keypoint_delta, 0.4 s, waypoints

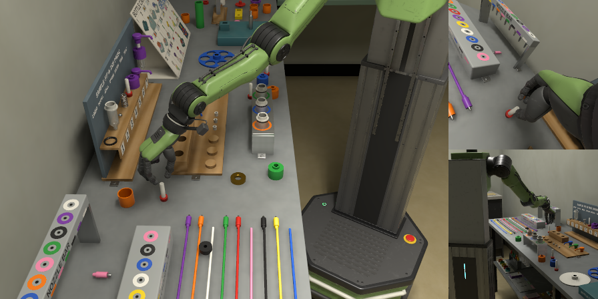R -187 770 866, 0 100 0, -90 0 -43, 21, tips 15 29 125, 24 64 126, 6 65 126, -10 40 66. Base. Camera 857, -2 62 78, 100 3 0

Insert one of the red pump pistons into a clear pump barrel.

R501528502500499500501499499t500500499m500500500r500500499 B500500500
